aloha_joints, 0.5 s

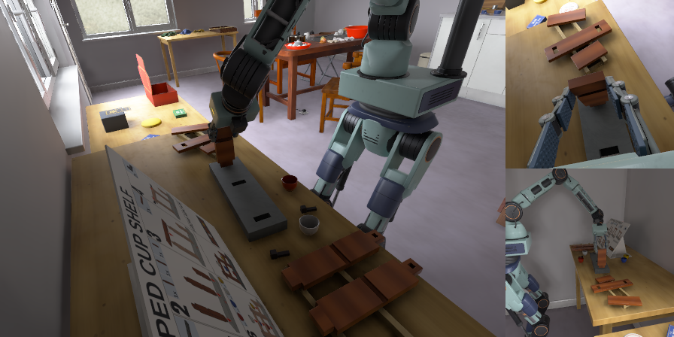R joints -19 51 -14 90 -36 62 -47, 535 -103 141, -12 -70 -70, -98 18 0, 52. Torso joints 382. Base. Camera 824 525 459, -43 -73 -54, -84 54 -5
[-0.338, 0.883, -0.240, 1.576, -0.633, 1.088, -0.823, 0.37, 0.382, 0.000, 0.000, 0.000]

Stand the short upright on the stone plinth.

[-0.336, 0.918, -0.238, 1.570, -0.634, 1.064, -0.805, 0.31, 0.382, 0.000, 0.000, 0.000]
